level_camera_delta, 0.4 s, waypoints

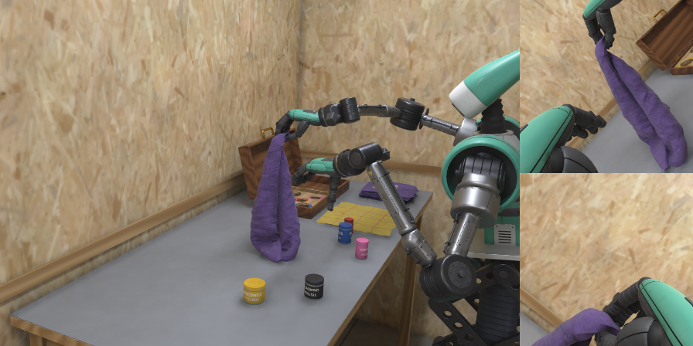R 78 336 1612, -53 83 19, -78 -56 29, 0, tips 18 46 121, 21 63 126, 4 60 126, -12 54 122, -28 56 110. L 160 425 1364, -23 92 31, 57 39 -72, 96, tips 15 12 123, 21 -106 124, 4 -106 125, -12 -107 122, -28 -104 102. Base. Camera 690, 1 26 96, 100 -2 0

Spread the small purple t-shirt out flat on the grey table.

R501435496504491517499t502522489i499478492m501489495r500500500l500499500 L491494494509508506500
